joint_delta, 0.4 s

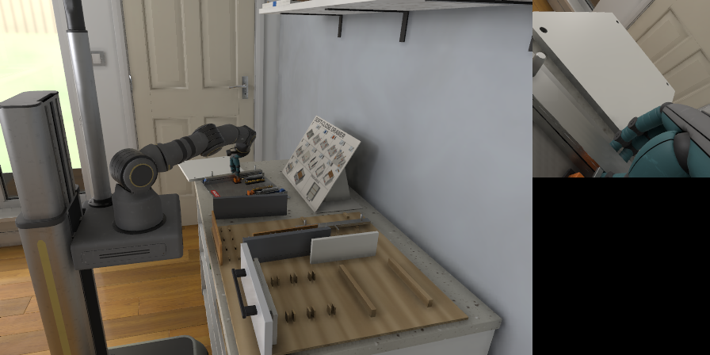R joints -27 78 52 43 -26 51 -55, 423 488 34, 4 -5 -100, -21 98 -6, 18, tips 12 24 104, 20 55 106, 4 55 105. Torso joints 493. Base. Camera 177 -1020 627, 23 90 -37, 97 -24 2

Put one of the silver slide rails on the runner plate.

R537496519552512458482485t502524490i498486495m500488495
